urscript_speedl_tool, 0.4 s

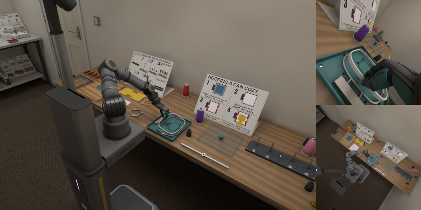R 55 876 1182, 3 100 -2, 86 -4 -51, 0, tips 14 35 104, 18 47 105, 3 46 106. Base. Camera 1706, 1 55 84, 100 -2 0

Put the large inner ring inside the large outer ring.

speedl(in_tool([0.000, 0.002, 0.030, -0.20, -0.01, 0.00]), a=5)
rq_move(255)
set_thumb([0.000, 0.000, 0.000])
set_index([0.000, 0.000, 0.000])
set_middle([0.000, 0.000, 0.000])
set_base([0.000, 0.000, 0.000])
